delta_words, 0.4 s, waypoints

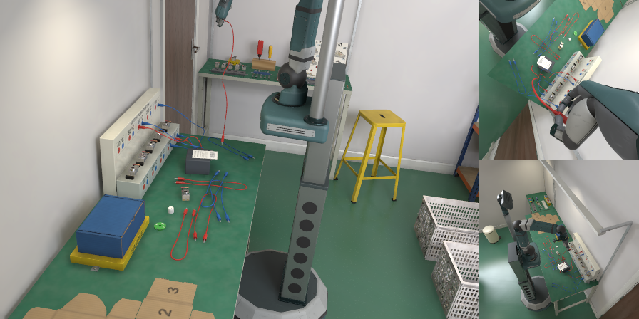R -44 377 1983, -5 67 74, -39 67 -63, 0, tips 16 36 106, 19 57 108, 6 45 63. Base. Camera 1824, 4 47 88, 100 -8 0

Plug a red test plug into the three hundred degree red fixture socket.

R away 1 tipaway 0t504525483i506475477m500500500 B500500500
